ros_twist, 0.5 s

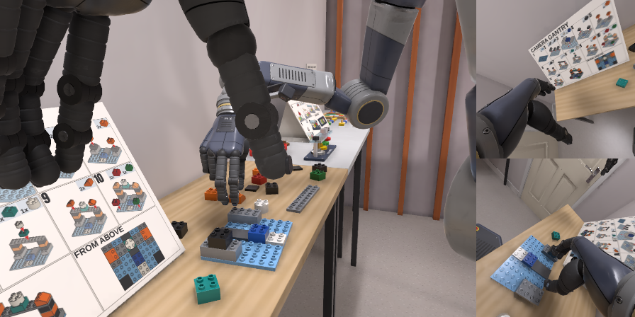R 399 -68 94, 1 0 -100, 4 100 0, 55, tips 15 12 124, 23 81 125, 6 82 126, -10 41 63, -22 40 56. L 349 310 260, 0 0 -100, -100 0 0, 96, tips 15 12 123, 21 -106 124, 4 -106 125, -13 -107 122, -28 -104 102. Base. Camera 276 452 296, 21 -94 -26, -98 -20 -5

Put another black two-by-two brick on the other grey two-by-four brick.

right_twist: {linear: {x: -0.041, y: -0.228, z: -0.013}, angular: {x: 0.01, y: 0.00, z: 0.21}}
right_gripper: {position: 0.056}
right_thumb: {thumb_x: 0.000, thumb_y: 0.000, thumb_z: 0.000}
right_index: {index_x: 0.000, index_y: 0.000, index_z: 0.000}
right_middle: {middle_x: 0.000, middle_y: 0.000, middle_z: 0.000}
right_ring: {ring_x: 0.000, ring_y: 0.000, ring_z: 0.006}
right_little: {little_x: 0.001, little_y: -0.001, little_z: 0.006}
left_twist: {linear: {x: 0.000, y: 0.000, z: 0.000}, angular: {x: 0.00, y: 0.00, z: 0.00}}
left_gripper: {position: 0.096}
left_thumb: {thumb_x: 0.000, thumb_y: 0.000, thumb_z: 0.000}
left_index: {index_x: 0.000, index_y: 0.000, index_z: 0.000}
left_middle: {middle_x: 0.000, middle_y: 0.000, middle_z: 0.000}
left_ring: {ring_x: 0.000, ring_y: 0.000, ring_z: 0.000}
left_little: {little_x: 0.000, little_y: 0.000, little_z: 0.000}
cmd_vel: {linear: {x: 0.000, y: 0.000}, angular: {z: 0.000}}
